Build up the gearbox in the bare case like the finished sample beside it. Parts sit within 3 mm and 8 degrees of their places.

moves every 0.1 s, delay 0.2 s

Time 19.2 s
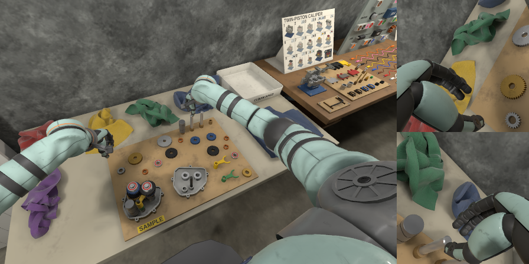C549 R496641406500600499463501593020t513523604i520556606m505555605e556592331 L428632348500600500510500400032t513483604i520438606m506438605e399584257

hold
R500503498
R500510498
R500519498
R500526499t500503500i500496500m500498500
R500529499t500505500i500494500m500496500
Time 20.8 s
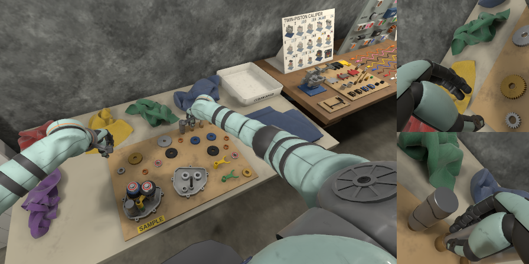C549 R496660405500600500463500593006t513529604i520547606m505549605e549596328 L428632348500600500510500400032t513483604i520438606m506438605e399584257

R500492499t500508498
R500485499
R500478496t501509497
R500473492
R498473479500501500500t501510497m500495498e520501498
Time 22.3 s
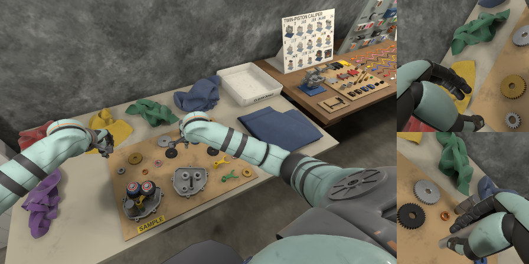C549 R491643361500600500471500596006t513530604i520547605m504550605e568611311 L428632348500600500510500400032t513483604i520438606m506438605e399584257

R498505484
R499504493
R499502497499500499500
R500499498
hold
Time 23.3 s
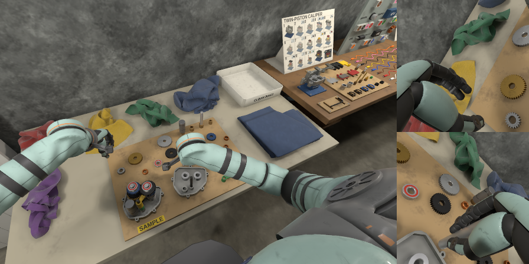C549 R490647348501600499472501596006t513530604i520547605m504550605e568614306 L428632348500600500510500400032t513483604i520438606m506438605e399584257

R503507484
R502509489
R501509495
R500508498
R500506499
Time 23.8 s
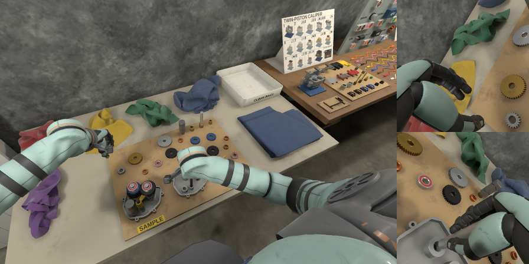C549 R491652342501600500472501596006t513530604i520546605m504550605e570616302 L428632348500600500510500400032t513483604i520438606m506438605e399584257

R500505499
R500504498
hold
hold
hold
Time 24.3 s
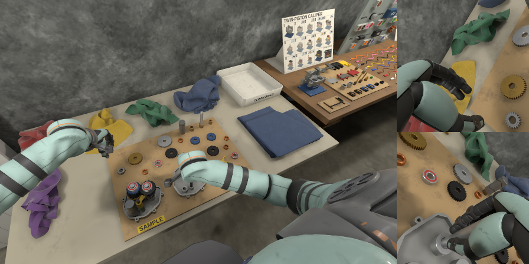C549 R491655342501600499472501596006t513530604i520546605m504550605e570617301 L428632348500600500510500400032t513483604i520438606m506438605e399584257

R501501500
R502505500
R502505499
R501503499t500508497i499496498m500496498
R500502499t500503499i500499499m500499499
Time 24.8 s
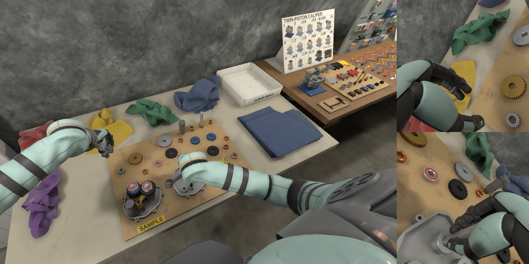C549 R492658342501600499472501596006t513530604i520546605m504550605e571617301 L428632348500600500510500400032t513483604i520438606m506438605e399584257

Rt500499500i500501500m500501500
Rt500499500i500501500
Rt500498500i500502500m500502500
Rt500498500i500503500m500503500
Rt500496500i500505500m500505500
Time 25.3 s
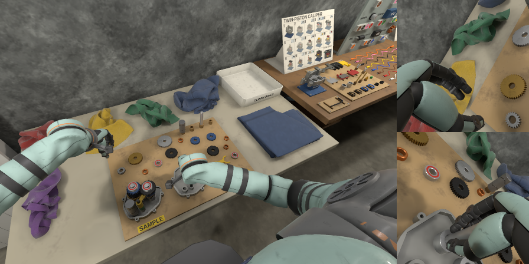C549 R492658342501600499472501596009t513528604i520548605m504551605e571617301 L428632348500600500510500400032t513483604i520438606m506438605e399584257

Rt500497500m500503500
Ri500505500m500501500
Ri500503500
Rm501500500
Rm501500501
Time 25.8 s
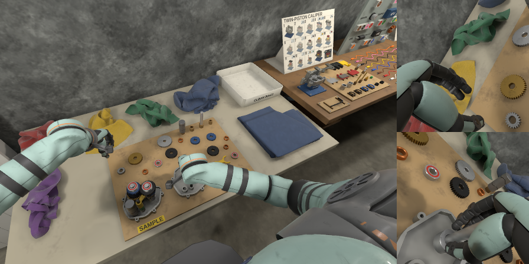C549 R492658342501600499472501596018t512524604i520554605m504555604e571617301 L428632348500600500510500400032t513483604i520438606m506438605e399584257

R500497499
R500492499e500498504
R500484499
R500471499
R500461500t500499500i500501500m500501500
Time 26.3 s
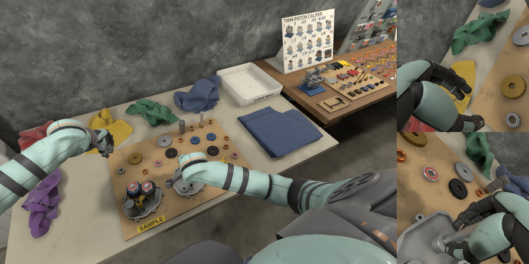C549 R492655342500600499472501596018t512524604i520555605m505555605e571616302 L428632348500600500510500400032t513483604i520438606m506438605e399584257

R501464501
R502471505e495497507
R504479518500501500500e499491515
R508487533
R510492543
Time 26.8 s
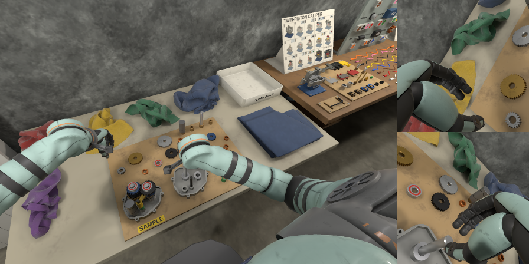C549 R493639347500600499472501596020t512523604i520556605m505556605e569615306 L428632348500600500510500400032t513483604i520438606m506438605e399584258

R512494549501501500500
R513495551501502500500
R512496551
R512498551501501500500
R513499551501502500500
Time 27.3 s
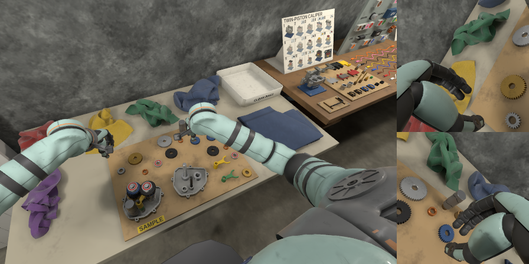C549 R499636374501600499474501596020t512523604i520556605m505556605e570605317 L428632348500600500510500400032t513483604i520438606m506438605e399584257

R512500551
R512502551501501500500
R511504547
R510506541501501501500
R507506527
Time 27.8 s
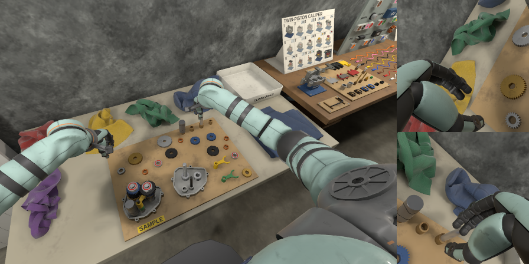C549 R505638402500600499476501597020t512523604i520556605m505556605e563596327 L428632348500600500510500400032t513483604i520438606m506438605e399584257

R504505514
R502504505
R500501501
hold
hold
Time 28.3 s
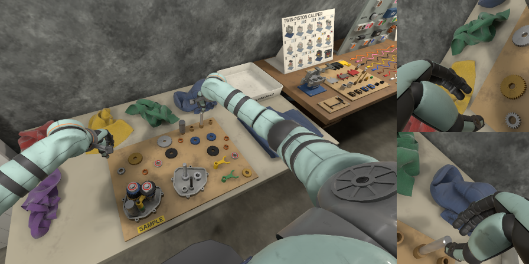C549 R507641411500600499477501597020t512523604i520556605m505556605e559593330 L428632348500600500510500400032t513483604i520438606m506438605e399584257

hold
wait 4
R500503497
R500510497
R500519498
R500526499t500502500i500498500m500497500
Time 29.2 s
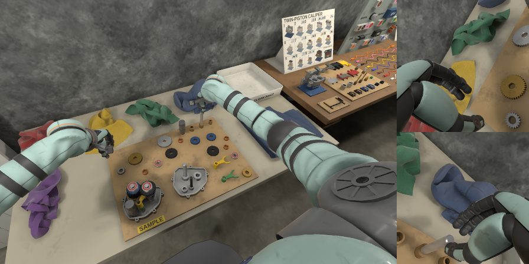C549 R507644411500600499477500597020t512523604i520556605m505556605e558594329 L428632348500600500510500400032t513483604i520438606m506438605e399584257

R500528499t500505500i500496500m500494500
R500527498i500495500
R500519498t500504500i500495500m500494500
R500511498t500504500i500495500m500494500
Rt500499500i500495500m500499499
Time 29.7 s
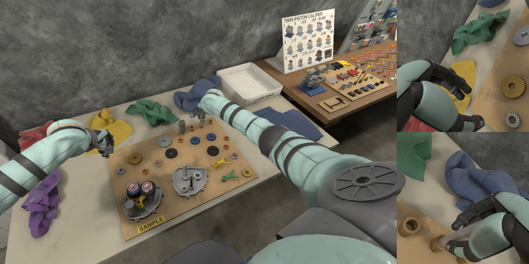C549 R507658411500600499477501597011t512528604i520551605m505550606e553596328 L428632348500600500510500400032t513483604i520438606m506438605e399584257

R500500498t500501500i500498500m500498499
Rt501505498i499498499m500496498
Rt501511497i499497498m500494498
Rt501510497m500495498
hold
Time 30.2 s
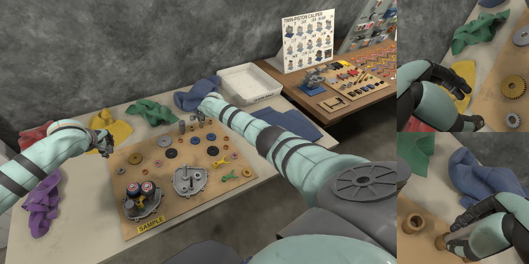C549 R507660411500600500477500597008t513528604i520548605m506548605e552596328 L428632348500600500510500400032t513483604i520438606m506438605e399584257

R500497498m499495498
R499491498
R499484498t501508498
R500478495
R500475490
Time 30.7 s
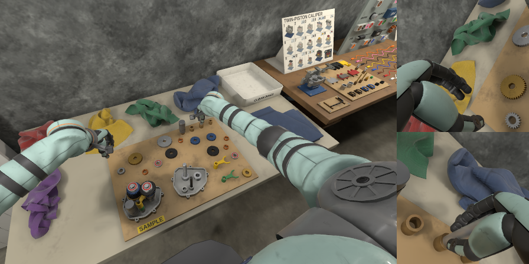C549 R507657411500600500477500597007t513529604i520549605m505548605e553596328 L428632348500600500510500400032t513483604i520438606m506438605e399584257

R498478476500498500500e524504494
R498483461500496500500t500509497i499496499
R498488451500494500500t500510497i499495499m500495498
R497490447500493500500t500512496i499495498m500494497
R496492445499492500500t500511496
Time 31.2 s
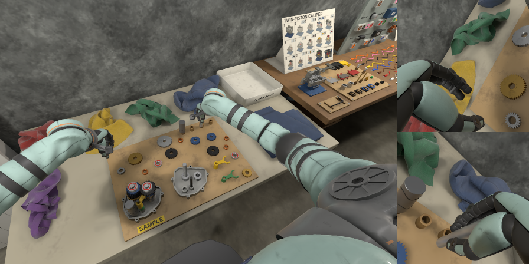C549 R507648395500600500471499596007t513529604i520549605m505548605e568600322 L428632348500600500510500400032t513483604i520438606m506438605e399584257

R496494445499492500500i499495498
R496496444499492500500
R496498445499492500500
R497501448499493499500
R497503453499495500500
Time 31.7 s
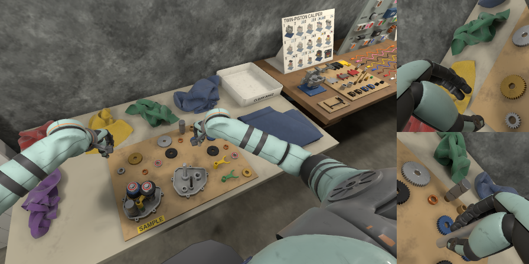C549 R505645366500600500458499591006t513529604i520549605m505548605e581606310 L428632348500600500510500400032t513483604i520438606m506438605e399584257

R498505467499497500500
R499505482
R499503492499499500500
R499501496
hold
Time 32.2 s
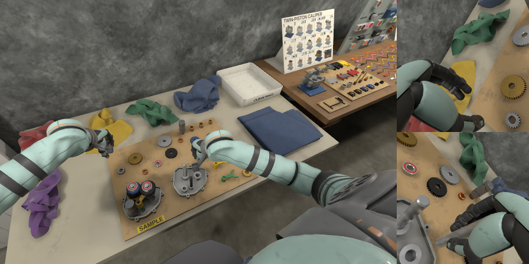C549 R504648351500600500453500588006t513529604i520549605m505548605e584610303 L428632348500600500510500400032t513483604i520438606m506438605e399584257

hold
R500498499
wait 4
R500499500
hold
R500498499
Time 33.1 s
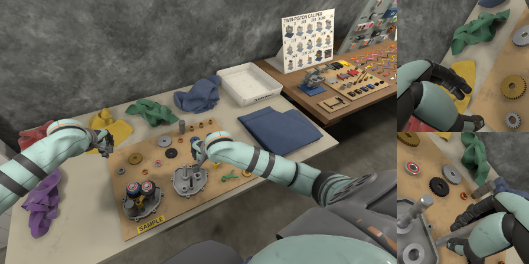C549 R504648351500600499453501588006t513529604i520549605m505548605e584610303 L428632348500600500510500400032t513483604i520438606m506438605e399584257

hold
hold
R499499491
R499501484
R499503482t499511496
R499505484
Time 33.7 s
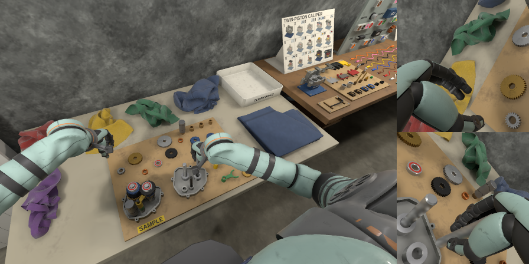C549 R504649347500600499453501588006t513529604i520549605m505548605e585611301 L428632348500600500510500400032t513483604i520438606m506438605e399584257

R499505489
R499505494
R499506497
R500506499e501499501
R501505499e501498502
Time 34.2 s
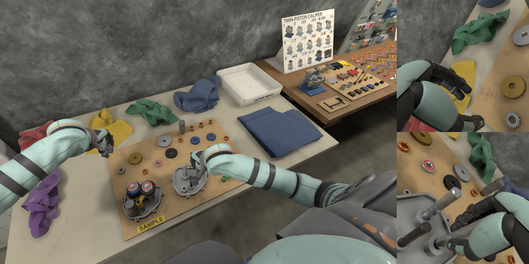C549 R503653343500600499453501588006t512529604i520548605m505548605e585613298 L428632348500600500510500400032t513483604i520438606m506438605e399584257

R500503499
R500501499
hold
hold
R500501499
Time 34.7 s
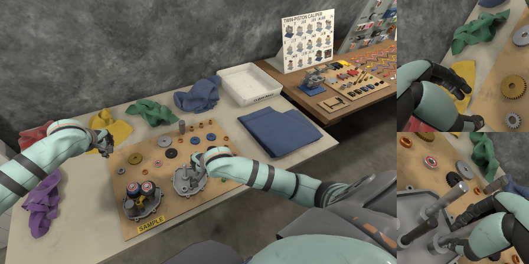C549 R504655343500600499453501588006t512530604i520548605m505548605e585612298 L428632348500600500510500400032t513483604i520438606m506438605e399584257

R500505499
R500505499
R500504499t500508498i499496499m500496499
R500502499t500503500i500499500m500499500
R500501499t500499500i500501500m500501500
